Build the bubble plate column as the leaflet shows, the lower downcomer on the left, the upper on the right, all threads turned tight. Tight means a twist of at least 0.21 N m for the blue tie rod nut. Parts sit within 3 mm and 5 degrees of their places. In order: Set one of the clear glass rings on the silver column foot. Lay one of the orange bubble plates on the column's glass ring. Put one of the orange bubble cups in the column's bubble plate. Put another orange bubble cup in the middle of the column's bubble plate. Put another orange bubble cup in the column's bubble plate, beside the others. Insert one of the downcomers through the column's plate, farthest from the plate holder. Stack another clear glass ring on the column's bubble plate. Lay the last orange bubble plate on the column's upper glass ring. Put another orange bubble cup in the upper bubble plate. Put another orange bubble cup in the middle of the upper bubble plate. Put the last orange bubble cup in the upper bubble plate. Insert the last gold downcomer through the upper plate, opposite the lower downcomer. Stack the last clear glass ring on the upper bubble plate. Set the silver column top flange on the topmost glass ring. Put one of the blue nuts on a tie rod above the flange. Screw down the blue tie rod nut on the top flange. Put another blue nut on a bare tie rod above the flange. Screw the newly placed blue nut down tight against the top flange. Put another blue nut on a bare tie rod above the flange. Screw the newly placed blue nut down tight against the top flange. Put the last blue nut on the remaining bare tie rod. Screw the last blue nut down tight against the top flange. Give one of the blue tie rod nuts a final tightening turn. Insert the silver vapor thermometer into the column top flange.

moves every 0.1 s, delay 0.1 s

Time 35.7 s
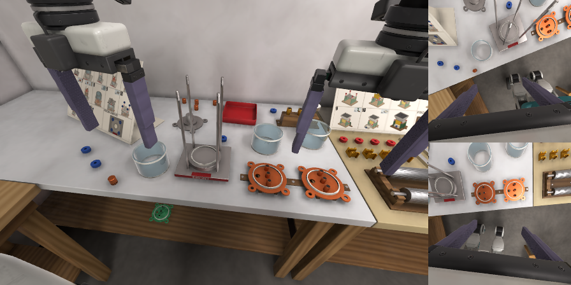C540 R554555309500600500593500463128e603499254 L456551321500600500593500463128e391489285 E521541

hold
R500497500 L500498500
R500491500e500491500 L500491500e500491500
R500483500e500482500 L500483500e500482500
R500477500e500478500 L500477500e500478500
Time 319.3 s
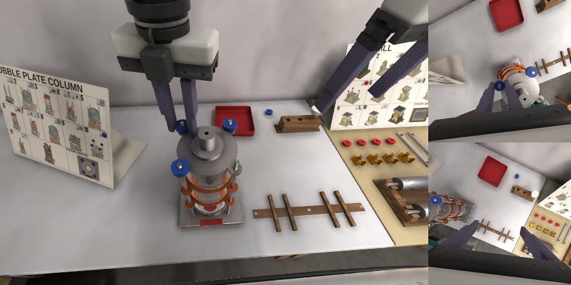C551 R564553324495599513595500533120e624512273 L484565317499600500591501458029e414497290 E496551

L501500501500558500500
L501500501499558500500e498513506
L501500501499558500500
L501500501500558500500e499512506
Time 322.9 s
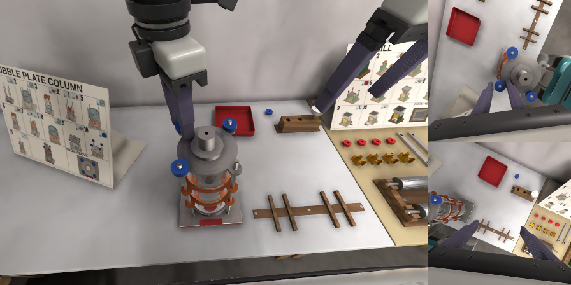C551 R564554324495599513595500533120e624512273 L484566317499600500569501428037e414498291 E496551

L500500500500442499500
L500499500500442500500e503486492
L500500500500443500500
L501500500500443500500e506483490
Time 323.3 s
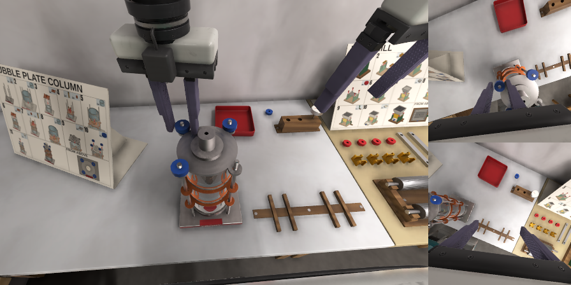C551 R564554324495599513595500533120e624512273 L484565317499600500600501508037e416492288 E496551

L500500499500442500500
L500499500500442500500
L500500500500442499500e507484489
L500500500500442499500
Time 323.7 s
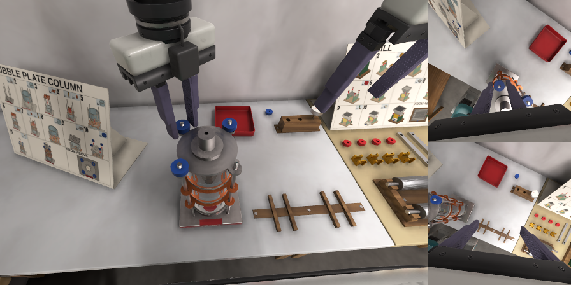C551 R564553324495599513595500533120e624512273 L484565317499600500557500582037e419484283 E496551

L500500500500446500478
L500500500500467500500e508490492
L500500500500489500500
hold
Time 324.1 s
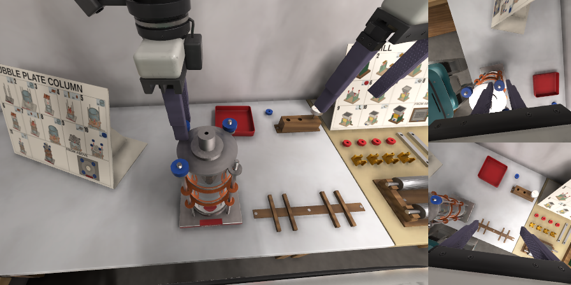C551 R564553324495599513595500533120e624512273 L484565317500600500498500600033e422480280 E496551

hold
hold
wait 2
L500500500500525500500
L500500500500549500500
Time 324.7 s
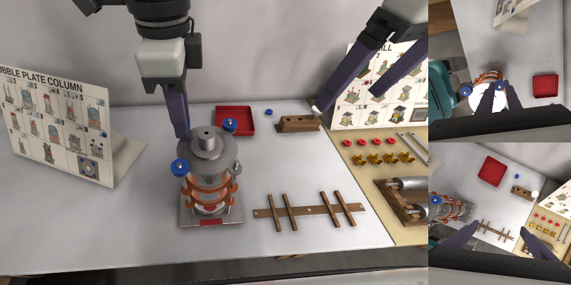C551 R564553324495599513595500533120e624512273 L484565317500600500503500600027e421481281 E496551

L500500500500557500500e490515511
L500500501500558500500
L500500501500558500500e492516510
L500500501500558500500
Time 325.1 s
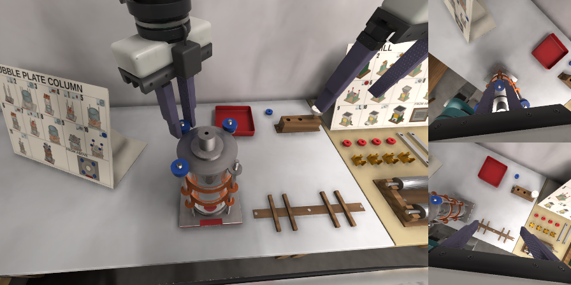C551 R564553324495599513595500533120e624512273 L484565317499600500578500562027e417489286 E496551

L500500501500558500500e494515509
L500500501500558500500
L500500501500558500500e496515508
L501500501500557500500
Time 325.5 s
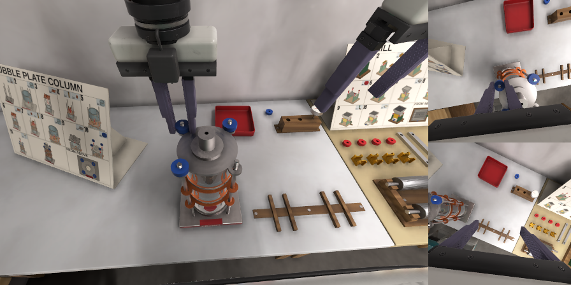C551 R564553324495599513595500533120e624512273 L484566317500600500598500478027e415496290 E496551

L501500501500557500500e498513507
L501500501500558500500
L501500501500558500500e498513506
L501500501500558500500
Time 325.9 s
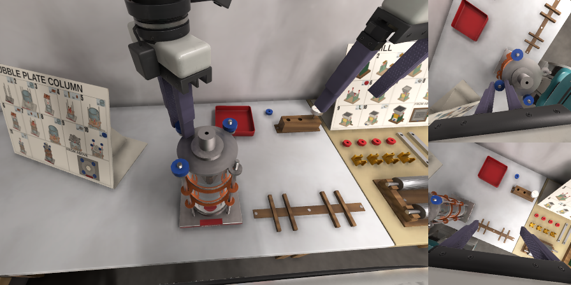C551 R564553324495599513595500533120e624512273 L484566317499600500545501411027e414502293 E496551

L501500501500558500500e499513506
L501500501499558500500
L501500500499558500500e500511505
L501500500500558500500
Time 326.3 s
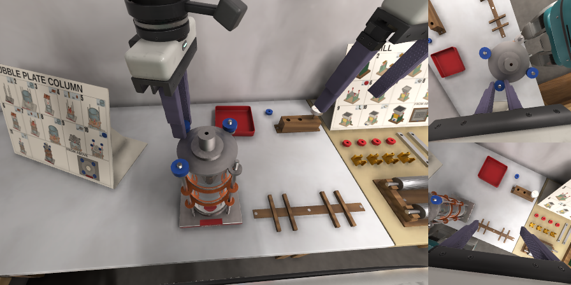C551 R564554324495599513595500533120e624512273 L484566317499600500460500408027e413507295 E496551

L501500500500558500500e500511504
L501500500500558500500
L501500500500558500500e500509503
L501500500500558500500
